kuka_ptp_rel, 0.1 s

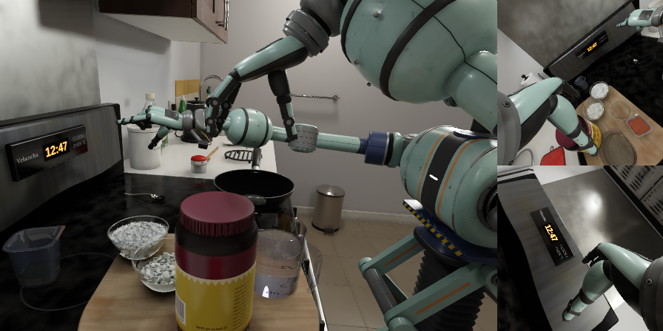R joints 90 17 -74 47 30 -20 19, 892 -135 188, 82 -10 -56, 52 52 68, 72, tips 15 -12 123, 16 106 124, 6 44 74, -10 40 66. L joints 121 45 -77 93 85 -98 47, 547 232 291, 0 0 -100, -100 0 0, 96, tips 15 12 123, 21 -106 124, 4 -106 125, -13 -107 122. Torso joints 299. Camera 536 674 371, 3 -95 -30, -100 -5 6

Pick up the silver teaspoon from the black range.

R: PTP_REL {A1 -0.57, A2 -0.53, A3 -0.07, A4 -0.62, A5 2.31, A6 -1.86, A7 2.15}
L: PTP_REL {A1 -0.13, A2 0.06, A3 -0.04, A4 0.16, A5 -0.06, A6 0.11, A7 0.09}
SET_torso({t1 1.3})
